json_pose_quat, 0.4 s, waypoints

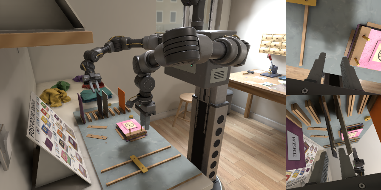R 549 -306 984, -1 82 -57, -100 -1 0, 22. L 441 131 931, 0 0 -100, 0 -100 0, 31. Base. Camera 790 785 1371, -43 -83 -36, -88 47 -1
{"right": {"position": [0.549, -0.306, 0.984], "rotation": [0.327, -0.629, 0.623, 0.330], "gripper": 0.022}, "left": {"position": [0.441, 0.131, 0.931], "rotation": [0.001, 1.000, 0.002, 0.002], "gripper": 0.031}, "base": [0.000, 0.000, 0.000]}

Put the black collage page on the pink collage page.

{"right": {"position": [0.550, -0.292, 0.976], "rotation": [0.328, -0.629, 0.623, 0.330]}, "base": [0.000, 0.000, -0.001]}
